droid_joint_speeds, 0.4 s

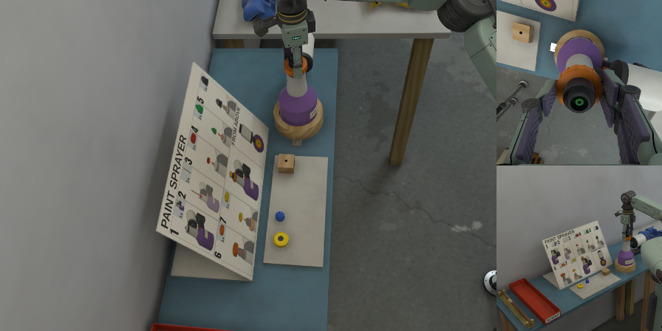R joints 39 116 -87 68 -67 101 -7, 813 -17 234, 0 0 -100, 63 -78 0, 53. Torso joints 560. Base. Camera 380 692 1143, 36 -39 -85, -85 -52 -12

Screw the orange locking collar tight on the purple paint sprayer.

[0.00, 0.05, -0.08, 0.01, 0.07, -0.06, 2.02, 0.63, 0.003, 0.000, 0.000, 0.000]
